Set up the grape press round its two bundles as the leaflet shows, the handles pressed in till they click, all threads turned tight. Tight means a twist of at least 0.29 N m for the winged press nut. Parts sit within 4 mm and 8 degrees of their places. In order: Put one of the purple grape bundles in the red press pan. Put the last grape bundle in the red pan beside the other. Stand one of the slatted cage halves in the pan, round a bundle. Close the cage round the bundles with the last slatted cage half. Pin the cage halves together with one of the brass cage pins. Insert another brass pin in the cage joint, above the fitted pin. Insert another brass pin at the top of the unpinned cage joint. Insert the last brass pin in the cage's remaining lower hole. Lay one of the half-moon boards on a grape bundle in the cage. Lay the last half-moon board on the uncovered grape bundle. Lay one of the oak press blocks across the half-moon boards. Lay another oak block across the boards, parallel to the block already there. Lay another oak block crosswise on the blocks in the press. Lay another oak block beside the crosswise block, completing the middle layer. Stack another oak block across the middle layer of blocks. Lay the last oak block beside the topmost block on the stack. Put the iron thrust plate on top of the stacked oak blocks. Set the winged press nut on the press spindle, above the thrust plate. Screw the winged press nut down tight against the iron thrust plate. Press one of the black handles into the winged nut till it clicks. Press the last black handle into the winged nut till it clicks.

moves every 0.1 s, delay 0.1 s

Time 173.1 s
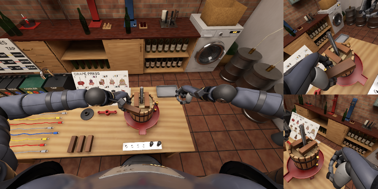C555 R549626328462592490474500597000t518539606i520551608m506544568r490541561l479540555e634557262 L480632323520597485466493406025t515474624i524434625m506434625r490458556l478458551e383576287 E500555

L522497514500482499500
L518502513501483499500
L513506511501485500500t500484496r500499500
L509506508500489500500
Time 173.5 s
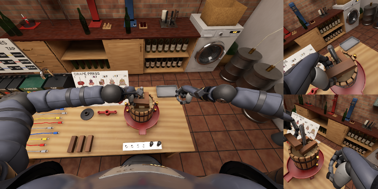C555 R549626328462592490474500597000t518539606i520551608m506544568r490541561l479540555e634557262 L490630330525597492492494401025t515474624i524434625m506434625r490458556l478458551e396582296 E500555

L505504504500494500500
hold
hold
hold
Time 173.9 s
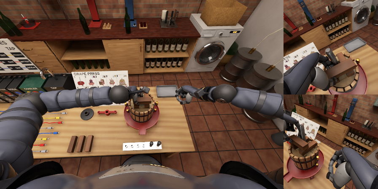C555 R549626328462592490474500597000t518539606i520551608m506544568r490541561l479540555e633557262 L493632332525597495503494400025t515474624i524434625m506434625r490457556l478458551e400585298 E500555

L499501500
L499503500500500501500
L499505500500500502500e502498502
L500505499t500488497i499505498m500507497
